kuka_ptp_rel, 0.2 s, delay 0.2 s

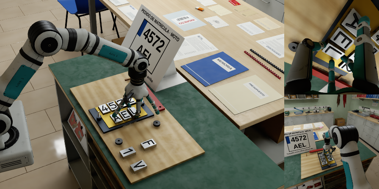R joints -6 34 90 -1 59 -73, 632 62 894, -5 -2 -100, 17 99 -3, 53, tips 0 -37 146, 100 -32 140, 21 30 146, -17 24 145, -94 -30 143. Torso joints 606. Base. Camera 199 -1145 1990, 28 73 -62, 94 -35 1

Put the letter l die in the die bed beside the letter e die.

PTP_REL {A1 0.22, A2 0.10, A3 0.06, A4 0.34, A5 -0.13, A6 -0.40}
GRIP(37.8)
